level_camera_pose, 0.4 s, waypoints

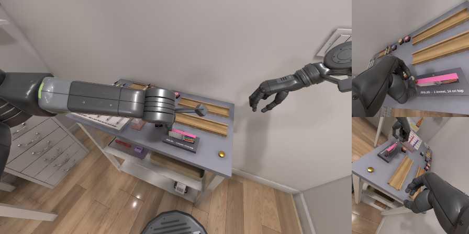R 333 296 348, -4 100 1, -93 -4 35, 17, tips 15 30 125, 24 63 126, 6 63 125, -10 40 66, -22 39 59. L -18 358 311, 0 100 5, -1 5 -100, 2, tips 18 -34 106, 18 -57 108, 7 -44 66, -10 -41 59, -22 -41 53. Base. Head -8 38. Camera 447, 1 71 71, 100 -2 0
R583574337496600501407496535017t500500500i500500500m500500500r500500500l500500500 L496589328500600505499505400002t500500500i500500500m500500500r500500500l500500500 B500500500 E500500

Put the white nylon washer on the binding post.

R583574337496600501407496535018 L496592327500600506499506400000t500498499i501503498
